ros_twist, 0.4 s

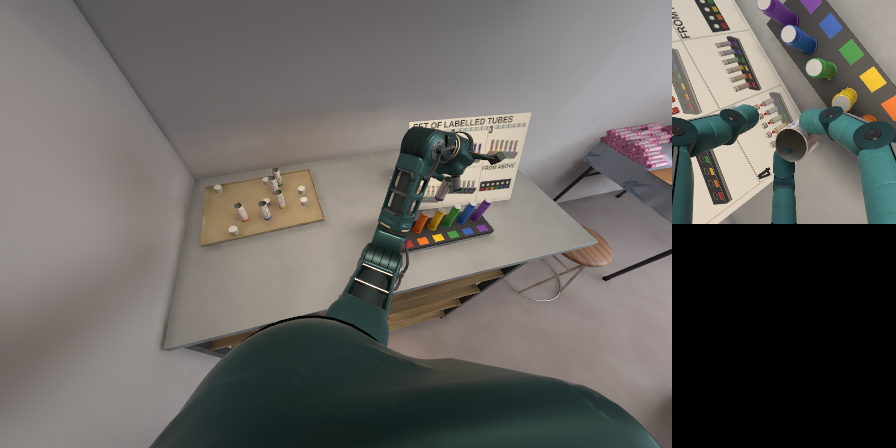R 449 -477 213, 10 -48 -87, -19 85 -49, 35, tips 0 -31 153, 20 11 153, -20 12 153. Base. Head -18 53. Camera 100 -23 641, 56 -19 -80, -32 -95 0

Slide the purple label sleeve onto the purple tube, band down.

twist: {linear: {x: -0.059, y: -0.222, z: 0.026}, angular: {x: -0.01, y: 0.01, z: -0.10}}
gripper: {position: 0.021}
thumb: {thumb_x: 0.000, thumb_y: 0.000, thumb_z: 0.000}
index: {index_x: 0.000, index_y: 0.000, index_z: 0.000}
middle: {middle_x: 0.000, middle_y: 0.000, middle_z: 0.000}
cmd_vel: {linear: {x: 0.000, y: 0.000}, angular: {z: 0.000}}
head: {pan: 0.00, tilt: 0.00}
